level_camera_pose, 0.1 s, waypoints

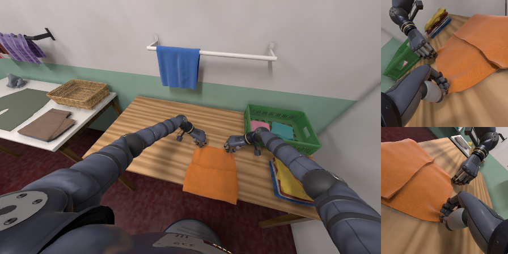R 250 693 419, -3 100 3, -97 -3 24, 1, tips 16 41 122, 21 59 125, 4 57 124, -12 55 122, -27 57 109. L 58 695 464, 7 100 1, -97 7 24, 0, tips 15 -46 121, 21 -54 124, 4 -55 124, -12 -53 121, -27 -55 110. Base. Head 14 48. Camera 713, 0 74 67, 100 0 0
R563673355497600503403497524001t500500500i500500500m500500500r500500500l500500500 L515674366507600501403507524000t500500500i500500500m500500500r500500500l500500500 B500500500 E500500

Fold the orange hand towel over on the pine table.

R563670354498600507403497524000t500507497i500492498r500501500l500501500 L514671365507600503403506524000t501497499i499504498m500502500l500501500 E499500
